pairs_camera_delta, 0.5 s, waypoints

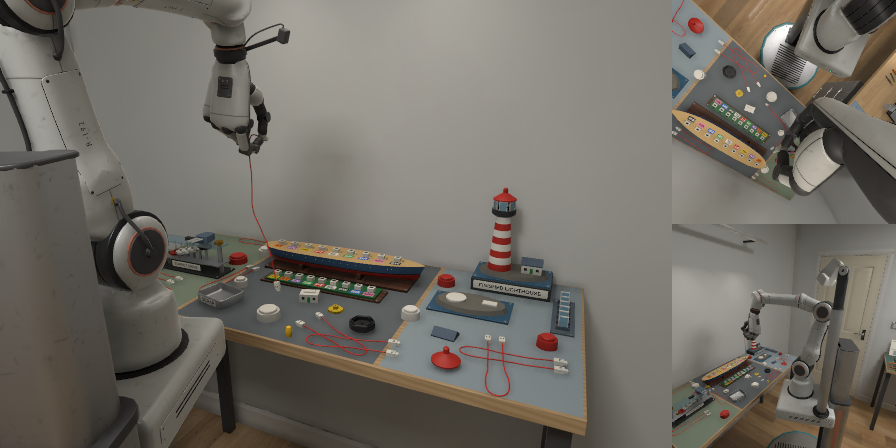R -171 -195 1076, 24 38 89, -29 90 -31, 0, tips 25 53 154, 26 80 157, 9 64 89, -14 61 79, -31 59 72. Base. Camera 534, -2 -96 -29

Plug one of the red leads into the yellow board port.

position x=+0 y=+0 z=+0 thumb thumb_x=+2 thumb_y=+11 thumb_z=-5 index index_x=+2 index_y=-11 index_z=-5 middle middle_x=+0 middle_y=+0 middle_z=+0 ring ring_x=+0 ring_y=+0 ring_z=+0 little little_x=+1 little_y=+0 little_z=+0 | base forward=+0 left=+0 turn_left=+0.0
